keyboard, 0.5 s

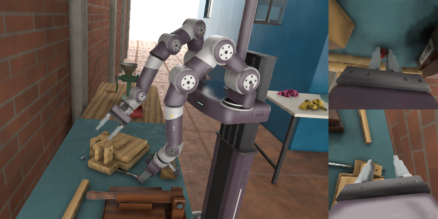R -209 489 947, -57 69 -44, -78 -63 2, 56. L -21 659 889, -48 85 20, -40 -1 -92, 20. Base. Camera 683, 4 35 94, 99 -10 0

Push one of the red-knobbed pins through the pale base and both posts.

R> a19 r11 i13 q4 l14 L> x20
